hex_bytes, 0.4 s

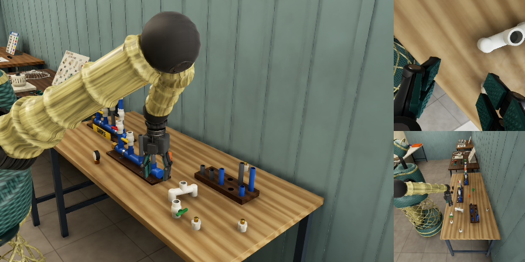R -127 579 1067, -1 100 2, 97 1 -22, 60. Base. Camera 720, 1 36 93, 100 -3 0

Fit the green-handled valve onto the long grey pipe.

667B589708087F490575E800800800
